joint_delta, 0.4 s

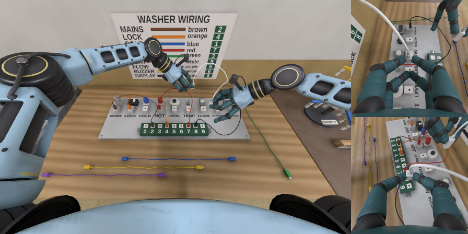R joints 119 75 -122 120 124 -50 44, 440 -167 196, 17 66 -73, 97 -24 0, 8, tips 19 -12 131, 19 12 130, -19 54 133, -19 -57 132. L joints 100 17 -106 67 139 -53 33, 563 -64 197, 0 -68 -73, -100 0 0, 7, tips 19 10 130, 19 -13 130, -19 -5 130, -19 5 130. Torso joints 670. Base. Camera 127 -2 560, 58 0 -81, -1 -100 0

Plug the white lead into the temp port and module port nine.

R440499476507461573473492t500515493i500473485m500500500r500500500 L420527518518489562438493t500480490i499536475m500531477r500469477 B500500500
